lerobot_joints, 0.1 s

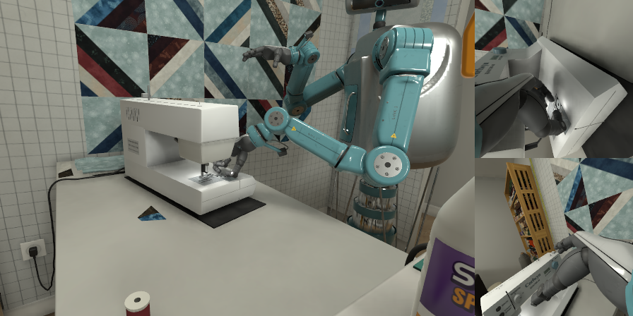R joints 61 13 -49 137 9 -89 104, 459 51 425, 36 83 -43, 93 -27 27, 96, tips 15 -12 123, 21 106 124, 4 106 125. L joints 11 22 -7 116 4 -65 -28, 521 319 84, 35 51 -79, -85 53 -2, 12, tips 17 -27 106, 18 -65 107, 6 -43 69. Torso joints 278. Camera 340 1011 323, 19 -95 -25, -98 -20 3
{"right_j1.pos": 61.5, "right_j2.pos": 12.6, "right_j3.pos": -49.0, "right_j4.pos": 136.8, "right_j5.pos": 8.8, "right_j6.pos": -88.5, "right_j7.pos": 104.0, "right_grip.pos": 100, "right_thumb_x.pos": 15.0, "right_thumb_y.pos": -12.0, "right_thumb_z.pos": 123.1, "right_index_x.pos": 21.2, "right_index_y.pos": 105.6, "right_index_z.pos": 124.3, "right_middle_x.pos": 4.0, "right_middle_y.pos": 106.3, "right_middle_z.pos": 125.3, "left_j1.pos": 11.0, "left_j2.pos": 21.8, "left_j3.pos": -6.7, "left_j4.pos": 115.9, "left_j5.pos": 4.4, "left_j6.pos": -65.2, "left_j7.pos": -28.4, "left_grip.pos": 13, "left_thumb_x.pos": 16.7, "left_thumb_y.pos": -27.0, "left_thumb_z.pos": 105.5, "left_index_x.pos": 17.5, "left_index_y.pos": -65.3, "left_index_z.pos": 107.0, "left_middle_x.pos": 6.3, "left_middle_y.pos": -43.3, "left_middle_z.pos": 68.9, "t1.pos": 277.8}

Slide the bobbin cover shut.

{"right_j1.pos": 61.4, "right_j2.pos": 12.7, "right_j3.pos": -49.0, "right_j4.pos": 136.7, "right_j5.pos": 8.8, "right_j6.pos": -88.4, "right_j7.pos": 104.0, "right_grip.pos": 100, "right_thumb_x.pos": 15.0, "right_thumb_y.pos": -12.0, "right_thumb_z.pos": 123.1, "right_index_x.pos": 21.2, "right_index_y.pos": 105.6, "right_index_z.pos": 124.3, "right_middle_x.pos": 4.0, "right_middle_y.pos": 106.3, "right_middle_z.pos": 125.3, "left_j1.pos": 9.3, "left_j2.pos": 22.2, "left_j3.pos": -5.6, "left_j4.pos": 115.8, "left_j5.pos": 5.4, "left_j6.pos": -62.3, "left_j7.pos": -28.1, "left_grip.pos": 15, "left_thumb_x.pos": 17.6, "left_thumb_y.pos": -26.6, "left_thumb_z.pos": 106.2, "left_index_x.pos": 17.5, "left_index_y.pos": -67.8, "left_index_z.pos": 107.6, "left_middle_x.pos": 6.3, "left_middle_y.pos": -43.5, "left_middle_z.pos": 74.5, "t1.pos": 277.7}
